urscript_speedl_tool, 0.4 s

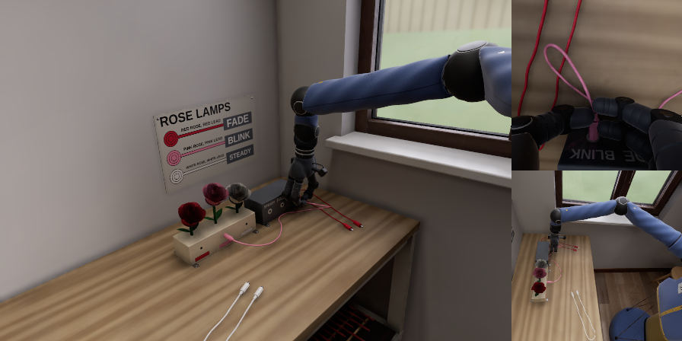R 124 547 1045, -6 100 7, -73 0 -69, 0, tips 0 -14 159, 15 4 160, -15 12 161. Base. Camera 583, -2 37 93, 100 6 0

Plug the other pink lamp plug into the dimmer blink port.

speedl(in_tool([0.001, 0.000, -0.001, 0.00, 0.00, 0.00]), a=5)
rq_move(215)
set_thumb([0.000, -0.036, 0.007])
set_index([0.000, 0.052, 0.003])
set_middle([0.000, 0.039, 0.004])
set_base([0.000, 0.000, -0.002])
